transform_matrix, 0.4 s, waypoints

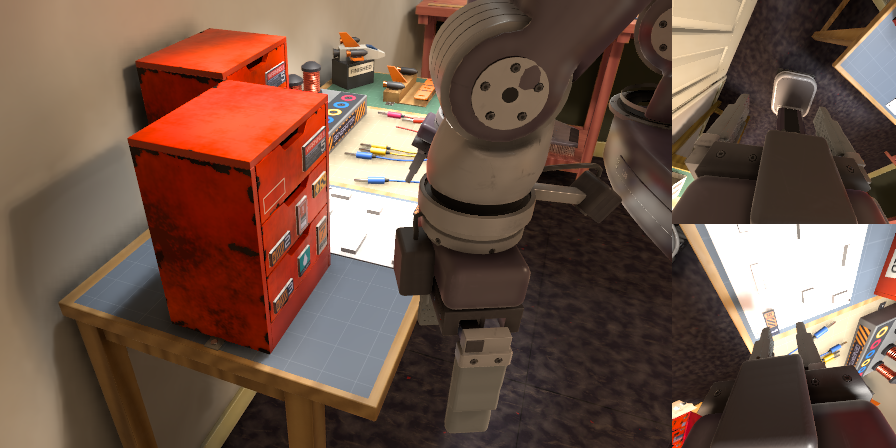R 306 -434 91, 27 -25 -93, 85 -39 35, 34. L 412 156 271, 0 0 -100, 0 -100 0, 94. Base. Camera 514 440 591, -4 -83 -56, -100 6 -1
right matrix: 0.447 0.852 0.272 0.306 0.887 -0.385 -0.253 -0.434 -0.111 0.355 -0.928 0.091; gripper: 0.034
left matrix: 1.000 0.000 -0.002 0.412 0.000 -1.000 0.000 0.156 -0.002 0.000 -1.000 0.271; gripper: 0.094
base: 0.000 0.000 0.000

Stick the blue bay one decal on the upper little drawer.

right matrix: 0.433 0.901 0.015 0.296 0.901 -0.433 -0.017 -0.456 -0.009 0.021 -1.000 0.048
left matrix: 1.000 0.000 -0.001 0.412 0.000 -1.000 0.000 0.156 -0.001 0.000 -1.000 0.271
